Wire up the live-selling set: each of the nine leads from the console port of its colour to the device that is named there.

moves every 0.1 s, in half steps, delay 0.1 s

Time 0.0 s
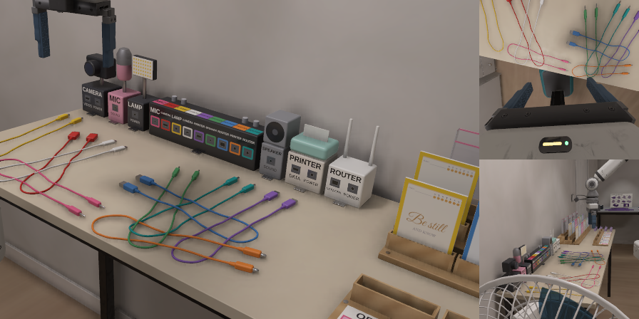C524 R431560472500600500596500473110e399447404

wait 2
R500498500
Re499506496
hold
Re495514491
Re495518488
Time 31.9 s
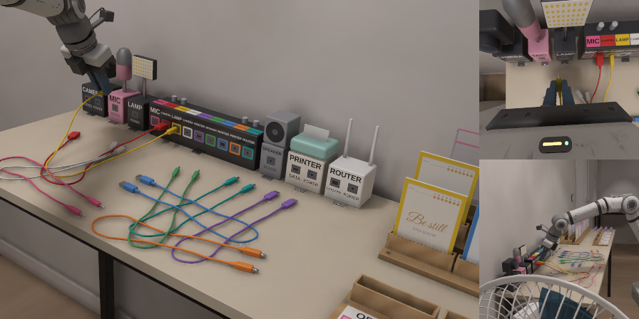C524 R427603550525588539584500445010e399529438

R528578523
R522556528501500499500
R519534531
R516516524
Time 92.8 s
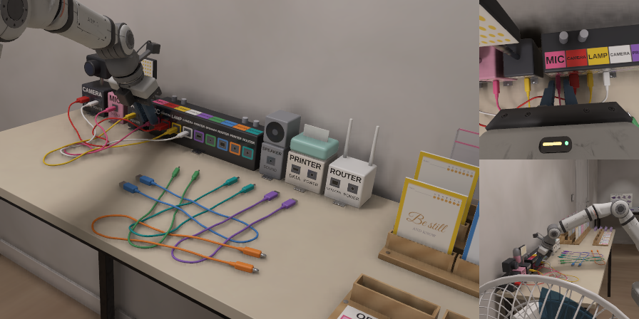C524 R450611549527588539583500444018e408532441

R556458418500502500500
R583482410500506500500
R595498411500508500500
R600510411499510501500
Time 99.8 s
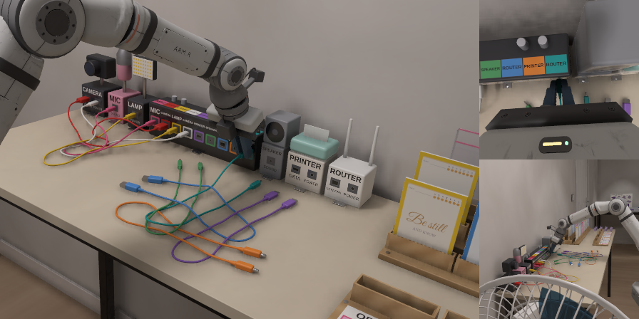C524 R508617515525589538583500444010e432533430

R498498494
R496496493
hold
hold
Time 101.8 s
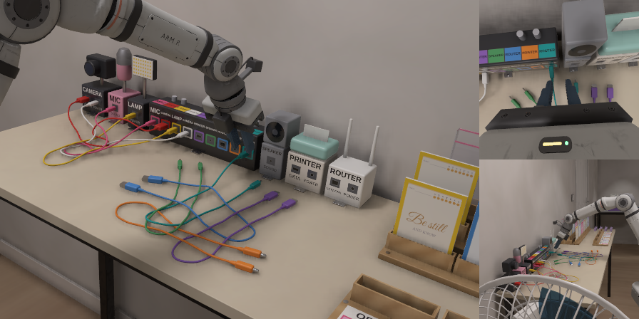C524 R507609502528588538580500440025e426527420

R519524443500522500500
R517516453500514500500
R512508471
hold
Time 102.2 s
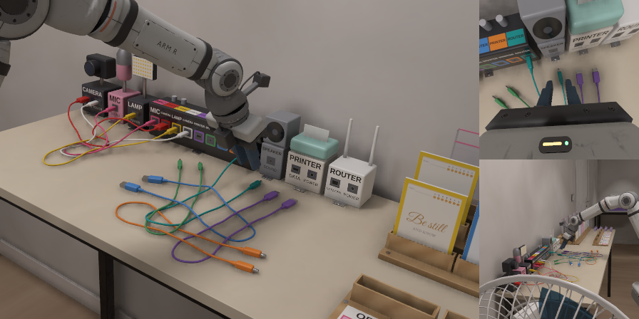C524 R510613492532588535573500432025e426525417

hold
hold
R506518510500492500496
R514538522500484500500
R518550524499482501500
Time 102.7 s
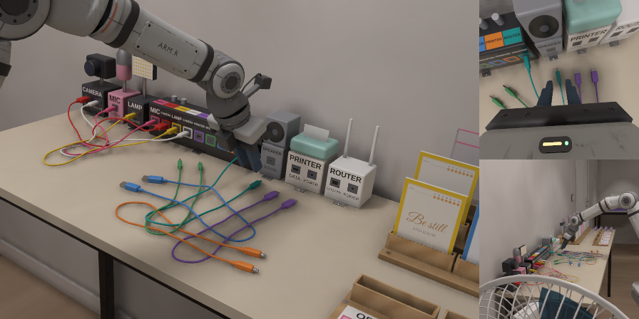C524 R511614493531588535575500433024e427526418

R514546519500484500500
R508538512500490500500
R504528504
R500514500
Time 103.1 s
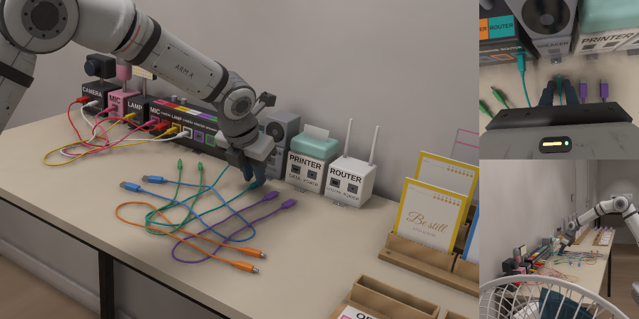C524 R514624497527588538582500442021e433531422

R500504500
hold
R500502500500500500479
hold
hold
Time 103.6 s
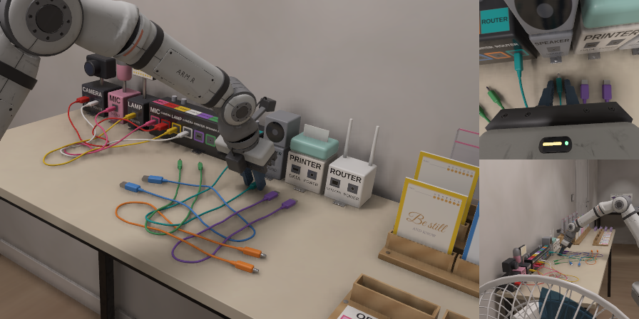C524 R514626497527588538582500442020e434531423

hold
hold
hold
hold
R498500494
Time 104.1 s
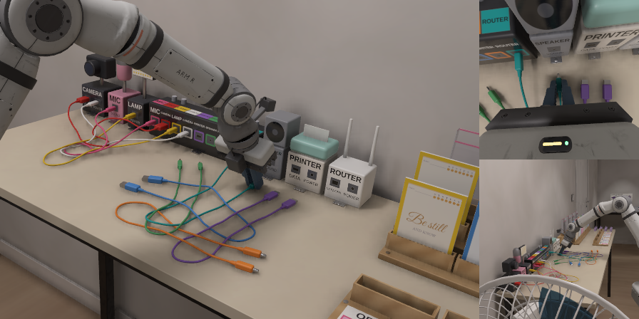C524 R514626497527588538582500442010e434531423

R494498490
R488494484
R488484484
R491460487
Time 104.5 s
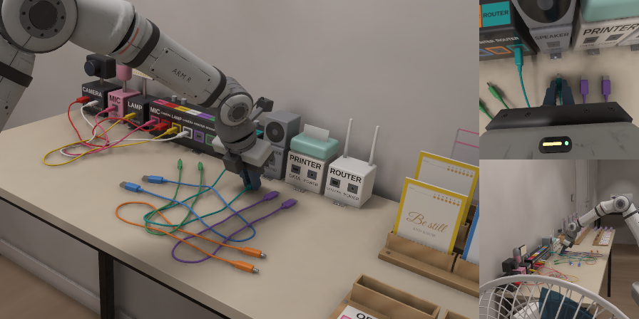C524 R512624494527588538582500442010e432529421

R494440490
R496452496
hold
R501500501
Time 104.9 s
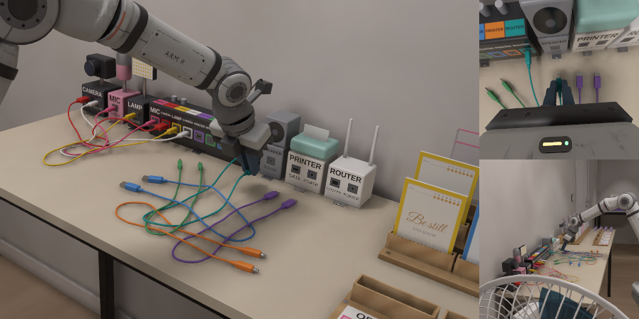C524 R511616493527588538582500442010e428527418

hold
R503492497
R515460490
R530426476
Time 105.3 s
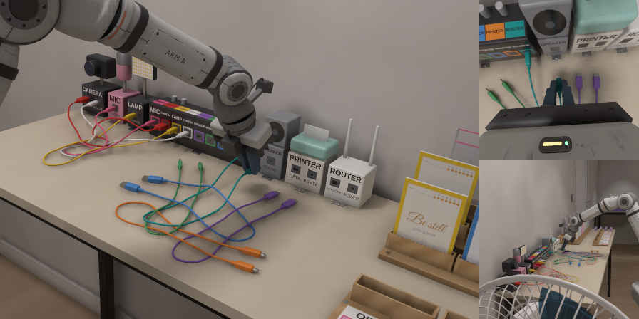C524 R512613492527588538582500442010e428526417

R551408458500498500500
R571412445
R590438433
R601468427500498500500
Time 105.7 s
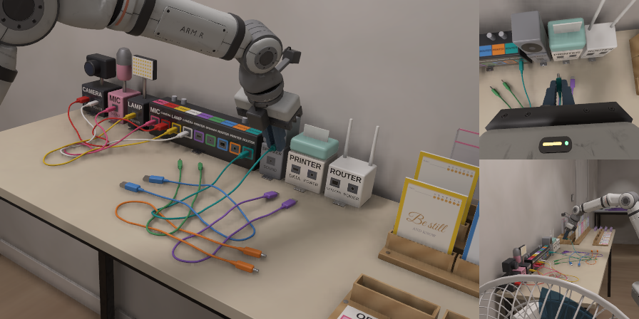C524 R526595482526589538582500443010e432527413

R606498427
R603520432
R586556458500500497500
R564582488
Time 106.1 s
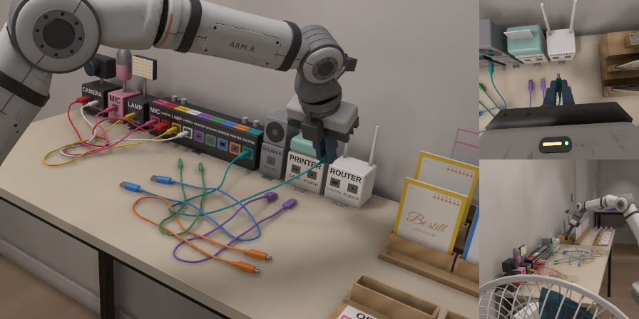C524 R547600468526588539583501444010e447535411

R540588515
R527574527
R519548531
R519528531
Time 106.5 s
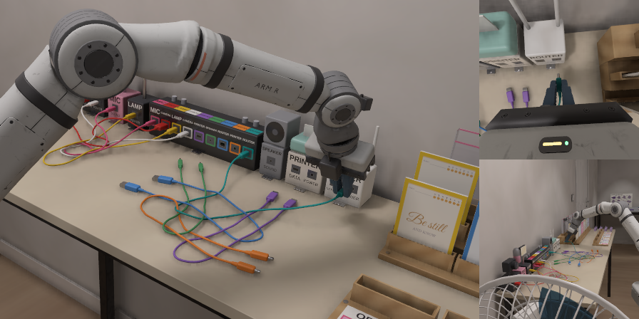C524 R554614472526588539583500444010e454541414

R512512519
hold
hold
hold
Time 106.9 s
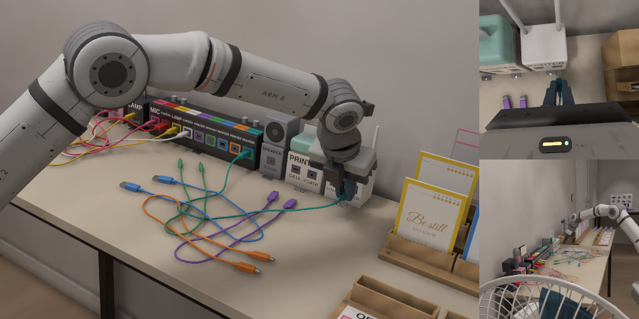C524 R556617475527588539583500444010e457545417

hold
R501498501
R505498506
R505500509
R506500510
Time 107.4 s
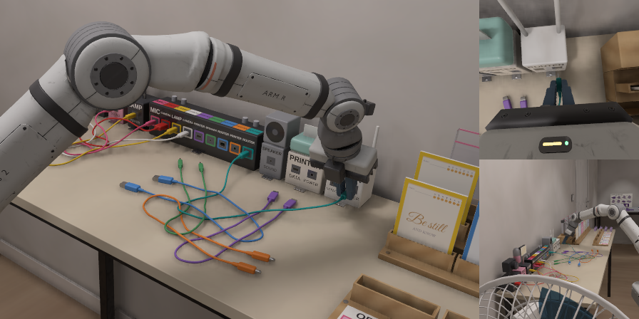C524 R557617476527588539583500444010e458546417

R505500509
R506502510
R506500510
R506498510
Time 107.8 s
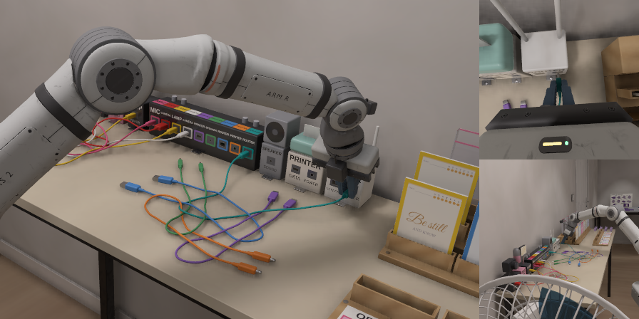C524 R558617478526588539583500444010e459548419

R508498509
R509498510
R511498512
R510498515
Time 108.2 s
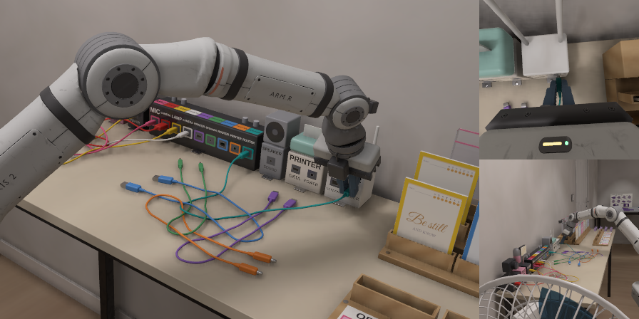C524 R559617480525589538583500444010e460549420

R510498515
R510498515
R512498516
hold
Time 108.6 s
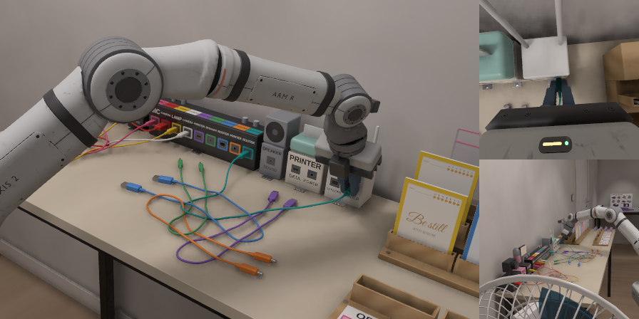C524 R559617480525589537583500444010e461551421

R511498512
R508498509
R505498506
R503498500
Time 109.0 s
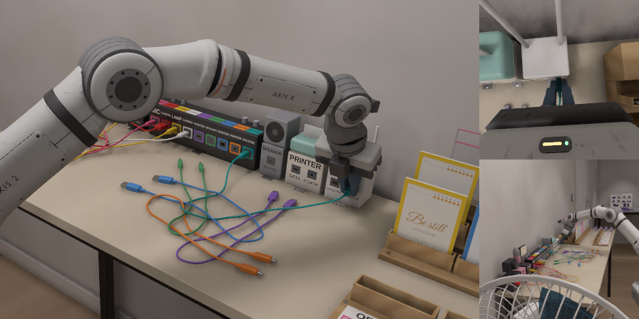C524 R559617480525589538583500444010e461550420

R500498497
R499498496
hold
hold
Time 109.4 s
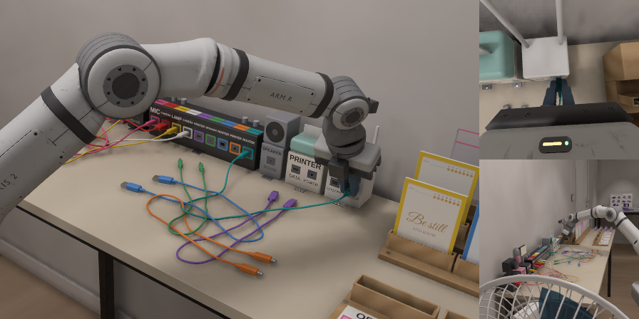C524 R559617480527588539583500444010e460549420

R504498504
R509498510
hold
R509498510
R505498506
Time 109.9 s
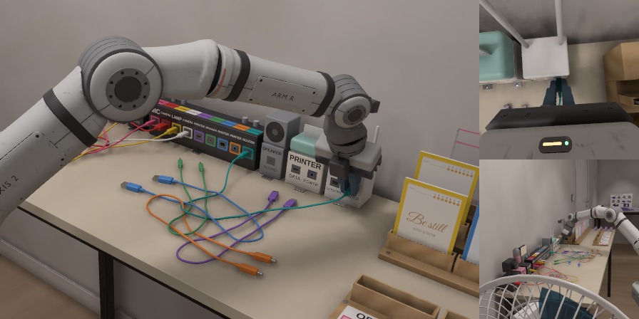C524 R559617480525589538583500444010e461550420

R501498499503500497510
R501498499503500497508
hold
hold
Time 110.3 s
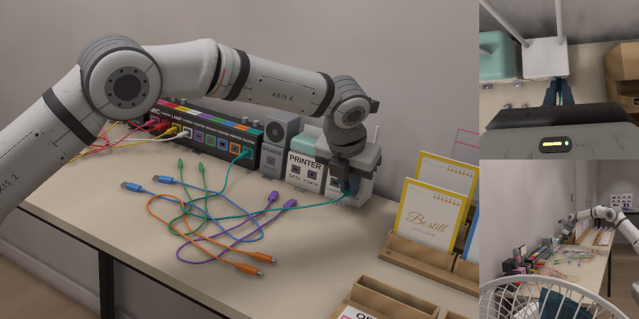C524 R559617480526589539583500444010e460549420

hold
hold
R496494498
R486472491
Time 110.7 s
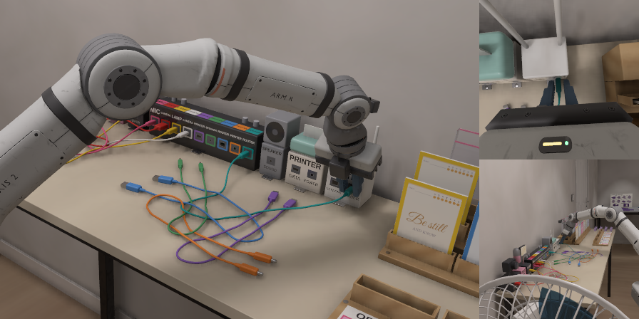C524 R559617480526588539583500444018e460549420

R471448486500498500506
R442442498500496500500
R414454520500490500500
R396478542500478500500
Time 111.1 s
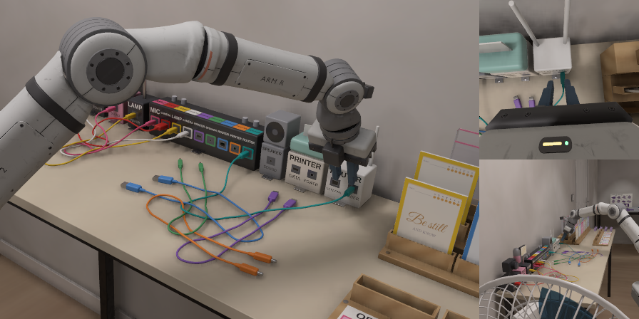C524 R550607480526588540584500446024e450539417

R389498553499468501500
R389510559499460501500
R387508560500456500500
R389508559500452500500
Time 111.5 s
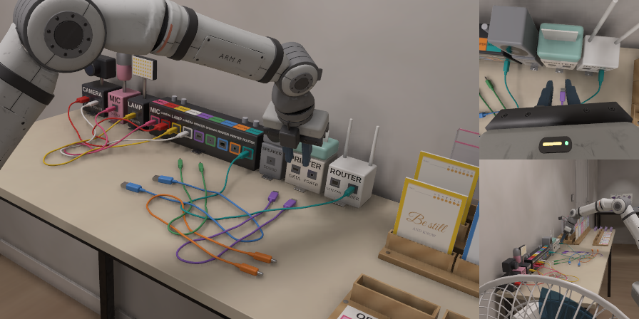C524 R527607491515588544595500468024e439532418

R390508560500452500500
R390510560499454501500
R393508557500458503500
R403510551501466501500
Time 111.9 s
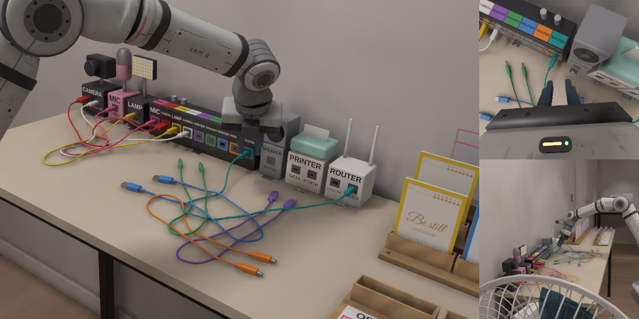C524 R503608503500589546600499501024e432530422

R417514545500474500500
R433516536500482500500
R449518527501490501500
R472512514501496501500
